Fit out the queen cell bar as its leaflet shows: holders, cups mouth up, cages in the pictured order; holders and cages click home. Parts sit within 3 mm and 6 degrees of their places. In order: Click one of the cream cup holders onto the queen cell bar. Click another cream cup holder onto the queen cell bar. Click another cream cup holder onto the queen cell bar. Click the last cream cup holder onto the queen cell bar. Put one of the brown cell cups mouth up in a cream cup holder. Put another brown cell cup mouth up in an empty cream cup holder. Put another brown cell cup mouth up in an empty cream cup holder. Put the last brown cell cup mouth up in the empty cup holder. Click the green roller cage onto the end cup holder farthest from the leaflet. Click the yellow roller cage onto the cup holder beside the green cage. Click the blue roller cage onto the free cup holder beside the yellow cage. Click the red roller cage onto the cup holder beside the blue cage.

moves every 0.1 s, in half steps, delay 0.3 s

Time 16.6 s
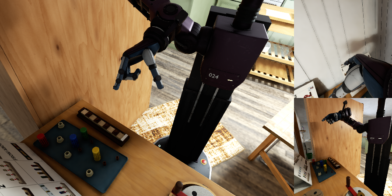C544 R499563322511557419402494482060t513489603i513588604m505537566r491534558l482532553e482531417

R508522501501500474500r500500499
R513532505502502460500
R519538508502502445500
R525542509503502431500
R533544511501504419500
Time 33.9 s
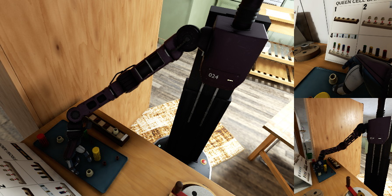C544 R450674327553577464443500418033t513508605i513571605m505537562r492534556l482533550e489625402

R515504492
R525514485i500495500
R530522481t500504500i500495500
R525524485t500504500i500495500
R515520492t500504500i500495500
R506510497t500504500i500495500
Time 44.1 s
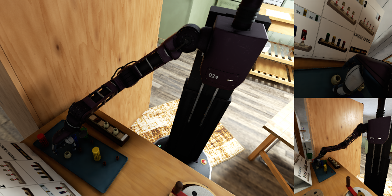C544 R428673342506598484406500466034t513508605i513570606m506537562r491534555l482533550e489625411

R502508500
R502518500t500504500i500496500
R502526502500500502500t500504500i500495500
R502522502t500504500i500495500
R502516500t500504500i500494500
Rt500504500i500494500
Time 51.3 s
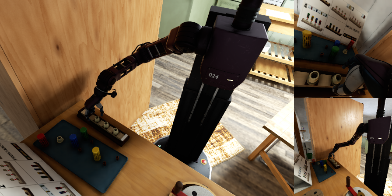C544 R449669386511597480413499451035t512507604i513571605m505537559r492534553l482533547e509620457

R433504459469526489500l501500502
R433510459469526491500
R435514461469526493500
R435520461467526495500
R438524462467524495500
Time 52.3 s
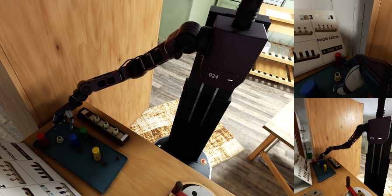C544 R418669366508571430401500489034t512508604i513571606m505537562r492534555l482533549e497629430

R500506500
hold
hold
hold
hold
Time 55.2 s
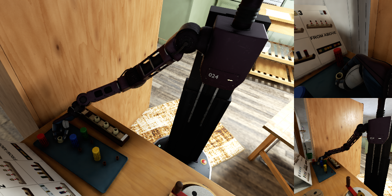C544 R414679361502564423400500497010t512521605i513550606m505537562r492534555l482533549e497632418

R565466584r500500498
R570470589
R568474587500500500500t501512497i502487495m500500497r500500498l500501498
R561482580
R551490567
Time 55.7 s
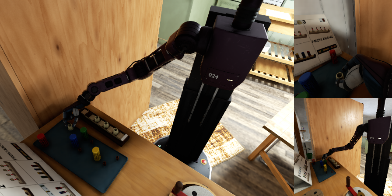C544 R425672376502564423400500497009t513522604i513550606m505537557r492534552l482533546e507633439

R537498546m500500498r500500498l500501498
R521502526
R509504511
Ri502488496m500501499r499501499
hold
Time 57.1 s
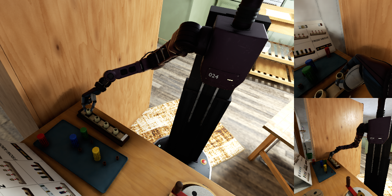C544 R439669396502564423400500497010t513522604i513550606m505538553r491536547l482535543e523630456

R498502498
R498506496
R498512496
R500514498
R500514498
R502514498
R502512498
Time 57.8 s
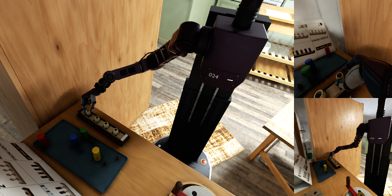C544 R439670396502564423400500497010t513522604i513550606m505538553r491536547l482535543e522630455

R502510498
hold
R502508496
hold
hold
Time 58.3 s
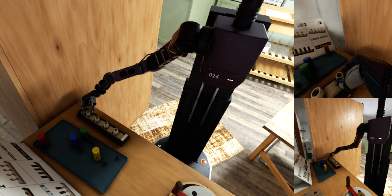C544 R438672396502564423400499497010t514522604i513550606m505538553r491536547l482535543e522631454

R502500496
R502494496
R502494496
R502494496
hold
hold
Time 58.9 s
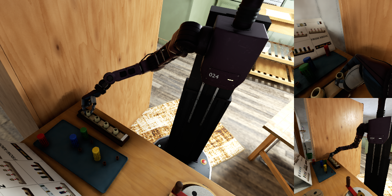C544 R438672396502564423400500497010t513522604i513550606m505538553r491536547l482535543e522631454

hold
R502500498t501506499i501494498
R502502498t501500500i500499500
Rt500498500i500502500
Rt500496500i500504500
Rt500490500i500514499m500500502r500500501l500500501
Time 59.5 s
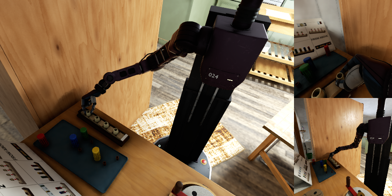C544 R438672396502564423400500497010t512522604i513550606m505538553r491536547l482535543e522631454

R502498496t500488500i499516499m500499505r500497503l501498503
R503488494500498500500t500495500i499512500m500499504r500499505l500499503
R509478487502496500500i500504500m500500505r500499503l501498504e494486515
R525470467502494500500m500500505r500500502l500499504
R544470443504490500500r500500502
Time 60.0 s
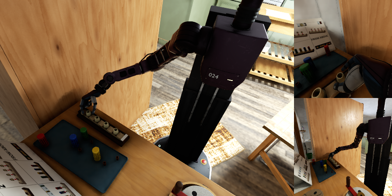C544 R439672395502564423400500497028t512511605i513564605m505537556r492534549l482534544e522631454

R560478421504486500500m500499503l500500502
R569488410504484500500r500500502
R572496406502484500500r500500502l500500501
R574502404504484502500
R574508404504484502500r500500502
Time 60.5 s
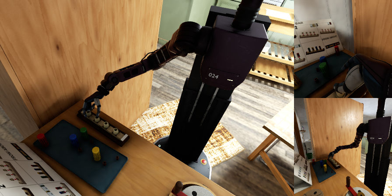C544 R448666384508566425401500489027t512512605i513566605m505537562r492534553l482533549e524630456

R572512404504484502500
R572516404504484500500
R570518406504484500500
R565518417504486500500
R555518432502488502500
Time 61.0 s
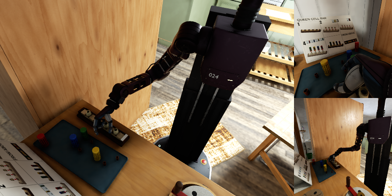C544 R466668361517569429403500477027t512512605i513566605m505536562r492534555l482533550e529639446

R537514452502492502500
R523512471
R511508487500498500500
R505504493
R502500498
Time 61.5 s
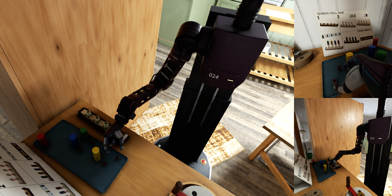C544 R479672344523571433406500467027t512512605i513566605m505536562r492534556l482533550e534645433

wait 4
R502500500
hold
R502500500
hold
hold
R502504496t500505500i500495500
R505510491e494498499
R506518485t500505500i500495500e488498499
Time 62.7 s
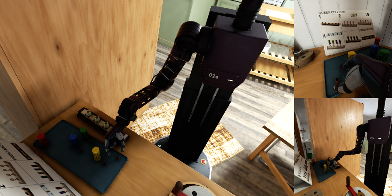C544 R480673343524570433406500467027t512512605i513566605m505536562r492534556l482533550e535646432

R506526485t500504500i500495500e490498497
R505526489t500504500i500495500
R503518494t500504500i500495500
Rt500505500i500495500
R502504498t500505500i500495500
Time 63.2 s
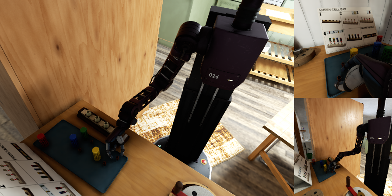C544 R481677341524570433406500467018t512518605i513559605m505536562r492534556l482533550e533646432

R502502500502500500500t500505500i500495500
Rt500505500i500495500
Rt500505500i500494500
Rt500505500i501494500
Rt500505500i501494500
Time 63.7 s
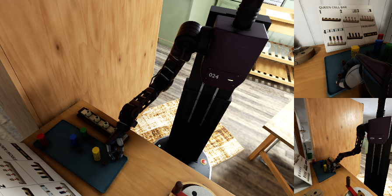C544 R481679340524571433406500467007t513525605i513552606m505536562r492534556l482533550e533646431

R502498500t501504498i501496498
R500488504t501509497i502491496m500500498r500500498l501500499
R499474512500502500500t501513495i502488494m500500497l501500498
R496458535500504500500r500500497
R492448561500508500500m500500497l501500498
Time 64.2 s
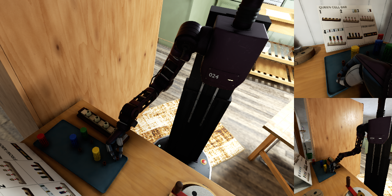C544 R481679341524571434406500467002t513528605i514548606m505536562r492534556l482533550e534646431

R487448588500510500500m500500497r500500498l501500498
R484454598500510500500r500500498
R486466596500508500500
R487478582500506500500t502512496m500500497r500500498l500500498
R492494555500504500500
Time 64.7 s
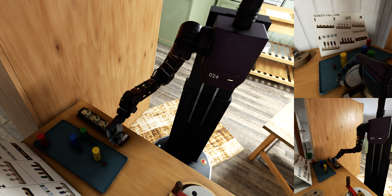C544 R479668354520571432404500472001t512529604i513548605m505537558r492534552l483533547e535643441

R495502533
R500506514500502500500m500501498r500501498l500501499
R500504504
hold
hold
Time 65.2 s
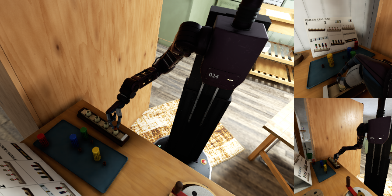C544 R476665370517571431403500476001t513529604i513548605m505537554r492533550l482533545e537634455

Rr500501499l500501499
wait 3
R502502500r499501499
R502506500
R502512500
R502516498
R500516498
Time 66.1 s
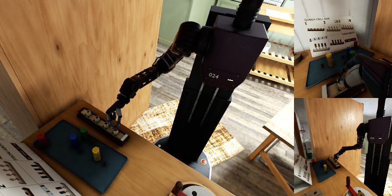C544 R476665370517571431403500476002t513529604i513548605m506538553r492536547l482535543e538634455

R500514498
hold
hold
hold
R502502498t501506498i501494498
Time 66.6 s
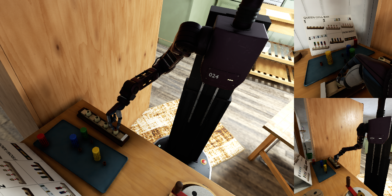C544 R476669371517571431403500476002t513529604i513548605m506538553r491536547l482535543e538634455

Rt500499500i500499500
Rt500498500i500502500
R502500498t500496500i500504500
R502496498502496502500t500490500i499512500m500500502r500500501l500500501
R499490494506492503500t500484500i499520500m500499504r500499504l500499503
R498480484511482505500t500488500i499514500r500499503
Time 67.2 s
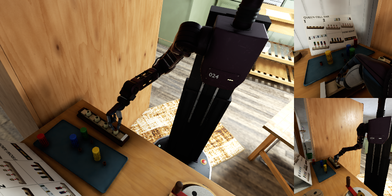C544 R476669371517571431403500476004t513527604i513548605m506538553r491536547l482535543e538634455

R495474472515474504500t500494500i500507500m500499506r500499505l501499504
R492472463519468506500m500500505r500500503l500500503
R491474457521466508500m500500504r500501503
R491476453521464512500m500500502r500500502
R493478450519464512500l500500501
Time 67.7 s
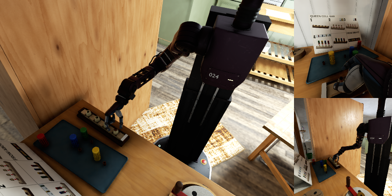C544 R476666368522575438406500466027t513513604i512566605m506536558r491535551l482534546e530632456

R493480450519464512500
R493482450518464514500r500499501
R493484450518464516500
R493486450516466516500
R495488450514464517500
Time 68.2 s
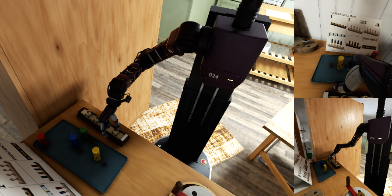C544 R474661358530587460420500440026t513513605i513566605m506536562r491535554l481534549e508626451

R495492450514464517500
R495494450512464519500
R495498450512466521500
R495504450510464521500
R495512452508464521500
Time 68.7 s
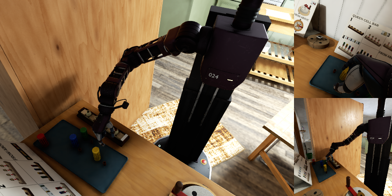C544 R472658347526595482443500418026t513513605i513566605m506536562r491534555l481534549e491618439

R498522460506464521500
R501532468506464521500
R502538478504464522500
R502542486504466522500
R503538494502470520500
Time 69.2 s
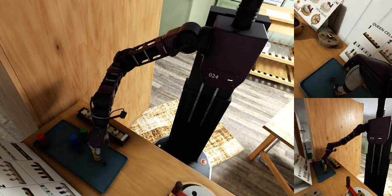C544 R470661336512599496470500405026t513513605i513566605m506536562r491534555l481534549e483615425

R506534497500474518500
R504524500499482512500
R504516500499488508500
R502506500500494504500
R502502500
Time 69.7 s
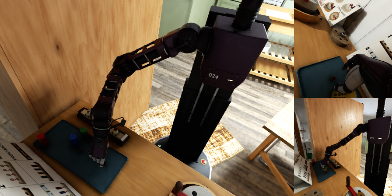C544 R469670332495600500497500400026t513513605i513566605m506536562r491534555l481534549e484617420

R502500500
hold
hold
R502504500t500505500i500495500l501499501
R502510500
R502520500t500505500i500495500
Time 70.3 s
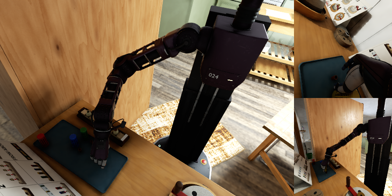C544 R469673332491600500503500400026t513513605i513566605m506536562r491534555l481534549e484618420

R502526500t500505500i500495500
R502524500t500504500i500495500
R502516500t500504500i500495500
R502508500t500504500i500495500
Rt500505500i500495500
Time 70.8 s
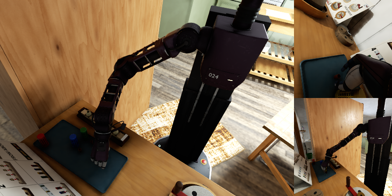C544 R469677332492600500503500400017t513519605i513559605m506536562r491534555l482533550e485619419

Rt500505500i500494500
Rt500505500i501494500
Rt500505500i501494500
Rt500505500i501494500
Rt500502499i500498499
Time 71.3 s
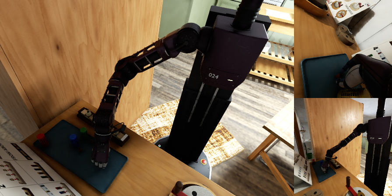C544 R469679332491600500503500400007t513525605i513552606m506536562r491534555l482533550e486621419

R502496500t500506498i501494497r500500499l500500499
R502486500t501510496i502490495m500500498r500500497l500500498
R500472504t501512496i502488496m500500497l501500498
R500448514500502502500t501512496l501500498
R499432530500504500500t501508498i501492498m500500497r500500498l501501498
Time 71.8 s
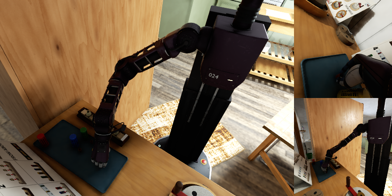C544 R469678332492600500503500400003t513528605i514548605m506536562r491534555l482533550e486620419

R496430557500506500500t501506499i501493498m500500497r500500498l500500498
R493438581500506500500t501507498i501492497r500500498l500500498e476420581
R492456597500506500500t501509497i501491496m500500497r500500498l500500498e494428591
R491474606500506498500t501511496i501490496r500500498e518452597
R490492612500506498500t501512496i501489496m500500498r500501498l500501498e541476598
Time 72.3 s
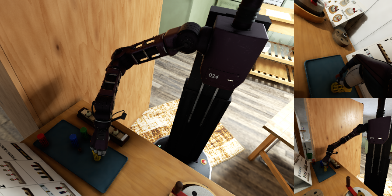C544 R468665340491600500499500400002t513528605i514548606m506536557r492534551l482533546e481612426

R488504614502506500500i502489496m500501498r500501498
R489514606502506502500
R491520587r500501499l500501499e555512561
R492522559502504500500e544522538
R495518533e530524517
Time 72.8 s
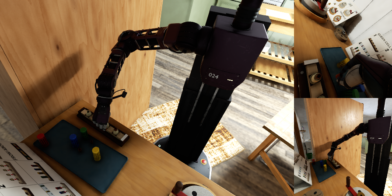C544 R466661366492600500495499400002t513528604i513548605m506537554r492534548l482534544e487601449

R499510512t501507498i501492497m500500499r500501499e515514506
Rt501504499i501495498m499500500r500501500e504504504
R502502500m500500501r500500501l501500501
Rm500500502r500500502l501499502
Ri500495499
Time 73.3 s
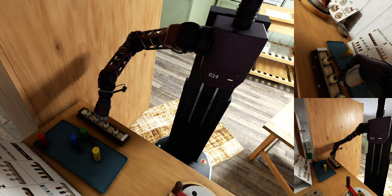C544 R464665377492600500493500400002t513528604i513548605m506538553r492535547l482535543e496605458

hold
hold
hold
R500502496t500505499m500499501
R500506496
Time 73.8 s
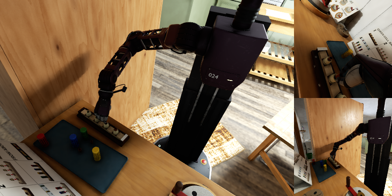C544 R464665378491600501493500400003t513528604i513548606m506538555r492535549l482534545e496605458

R500512498
R502516498
R502516498
R502512498
hold
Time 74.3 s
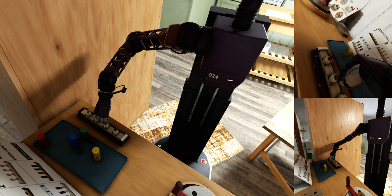C544 R464667377491600501493500400003t513528604i513548606m506537556r492536549l482534545e496606458

hold
hold
R502502498t500502499i500497499
Rt500499500i500499500
Rt500498500i500502500
Rt500496500i499505500
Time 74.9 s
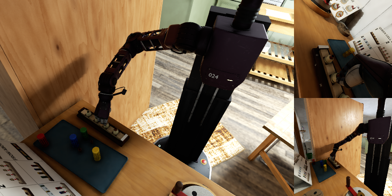C544 R464669377491600501493500400003t513528604i513548606m506537556r492536549l482534545e496607457

Rt500490500i499513500m500500502r500500501l500500501
Rt500484500i500521499m500499503r500499504l500499503
Rt500489500i500514499m500499503l500499503
Rt500495500i500506500m500500504r500499504l500499503
Rm500501504
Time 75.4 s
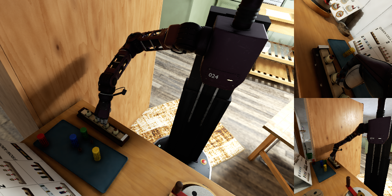C544 R464669377491600501493500400010t513523605i513553606m506537556r492535550l482534545e496607457

R502500500
Ri500499500r500500501l500500501
Rl500500501
R500496496
R497488490500498502500
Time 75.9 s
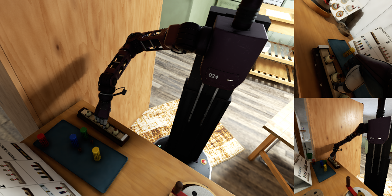C544 R464669377491600501493500400026t513513605i513566606m506537562r492534554l482533549e496607457

R487480475500492504500
R473478455501484508500
R461486434499476510500
R451498421499472512500
R454514426499476510500
R462528442
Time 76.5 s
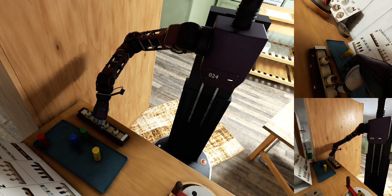C544 R461666373489599500498500400026t513513605i513566605m506537562r492534555l482533550e492605454

R478534462498496502500
R492528479
R501518492
R502510500
hold
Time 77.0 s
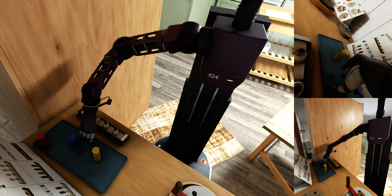C544 R451670358483599498513500401026t513513605i513566605m506537562r492534555l482533550e482606438

hold
hold
hold
R502504498t500505500i500495500
R502510498
R502520500t500505500i500495500
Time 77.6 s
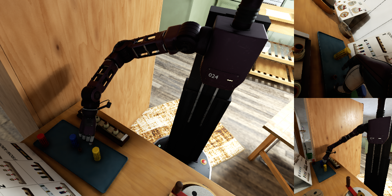C544 R451673357483598497513500401026t513513605i513566605m506537562r492534555l482533550e483608436

R502526500t500505500i500494500
R502524500t500504500i500494500
R502516498t500505500i500494500
R502508500t499505500i500494500
Rt499505500i500494500
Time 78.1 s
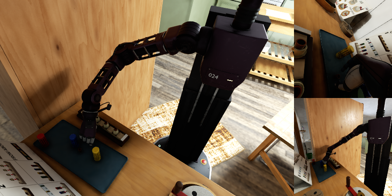C544 R451677357483598497513500401016t513519605i513559606m506537562r492534555l482533550e484610435

Rt500505500i501494500
Rt500505500i501494500
Rt500505500i501494500
Rt500502500
Rt501506498i501494498
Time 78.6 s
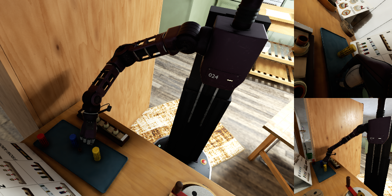C544 R451679357483598497513500401005t512526605i513550606m506537562r492534555l482533550e484612435

Rt501510496i501490495m500500497r500500498l501500498
R502490500t502514495i502488494
R502476502r500500498
R501456512t501513496i502488496m500500497r500500498l501500498
R503442526r500500498
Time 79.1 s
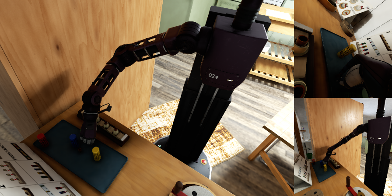C544 R451678357483598497513500401002t513528604i513547605m506537561r492534554l482533549e484612435

R505438546t501509498i502491498m500500497r500500498l500500498
R507446564t501510497i502490496m500500497r500500498l500500498
R507460584t501511497i502488496r500500498
R508476594502500500500t501512496i501487495m500500498r500500498l500500498
R505492588i502487495m500500498r500500498e555516561
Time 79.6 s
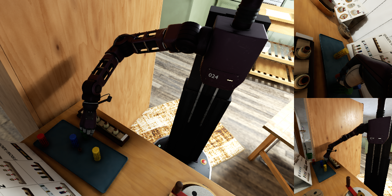C544 R451667364482598497513499401002t513528604i514548606m506537557r492534551l483533546e482603441

R504504572l500501499e553532543
R503512546m500501498r499501498e539532522
R503514526
R503510510t501509498i500491497l500501499
Rt501506499i500494498m500500501r500501500l500501500
